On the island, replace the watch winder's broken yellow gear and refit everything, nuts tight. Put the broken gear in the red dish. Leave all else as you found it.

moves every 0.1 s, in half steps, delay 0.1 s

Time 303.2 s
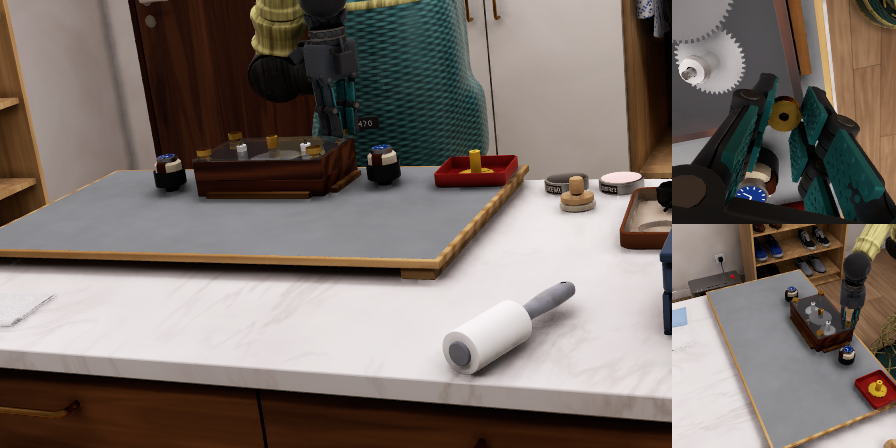C516 R487601739501600500581499558022e474482841

hold
hold
R502498501500494500500
R502500501500456500500e456498494
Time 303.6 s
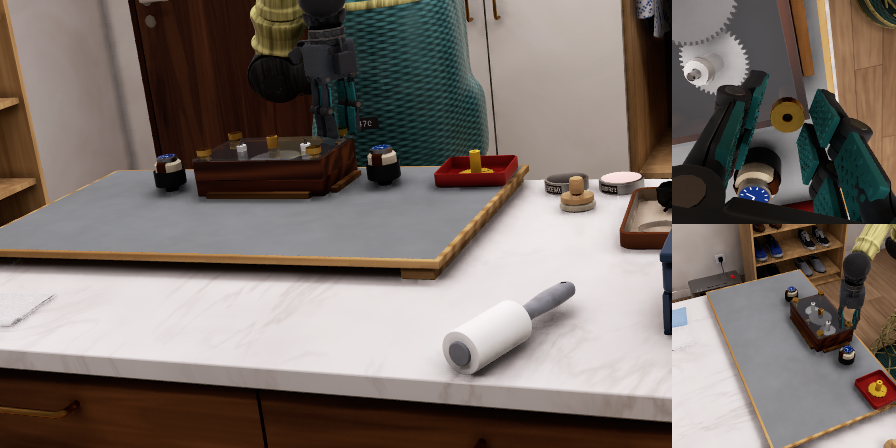C516 R486601739500600500581500559036e473481842

R500500500502412501500
R497500501502390501500e395504477
R500500500500386500500
R502500501500388500500e393516473
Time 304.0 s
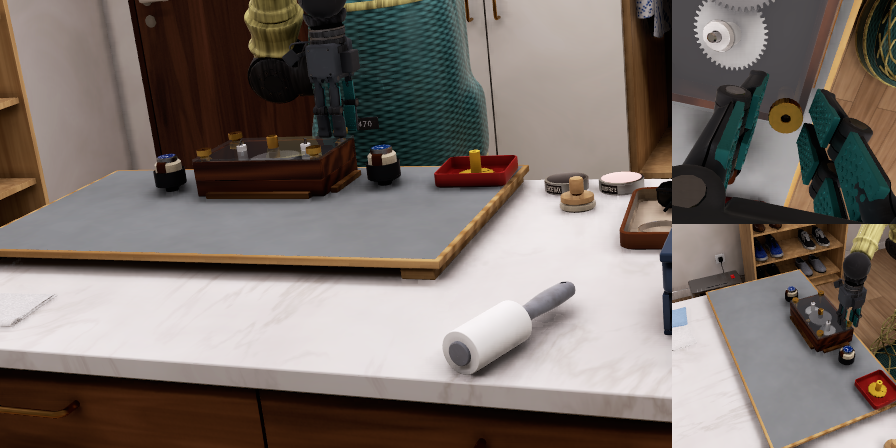C516 R486601739500600500527500596036e453482837

R502500501500388500500
R500500500500388500500e400528469
R500500500502386501500
R500502500502386501500e407542466
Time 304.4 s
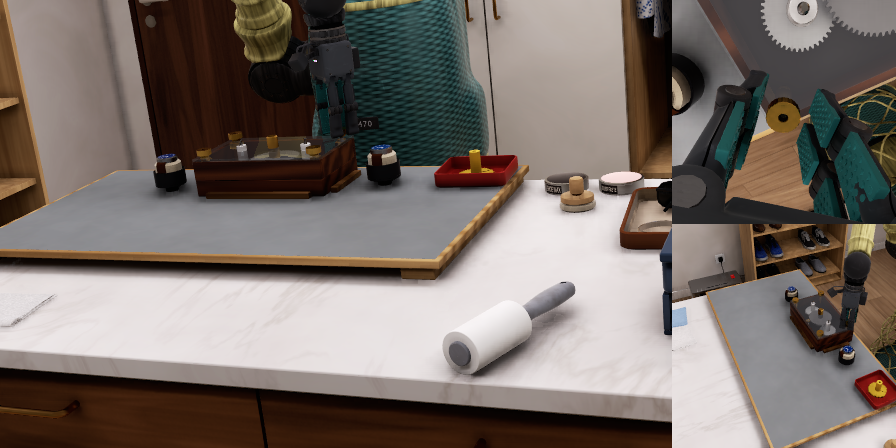C516 R486600739500600500444500583036e431488831

R501502498500388500500
R500500500500388500500e419548467
R502500501502388501500
R502502501502386501500e430554467
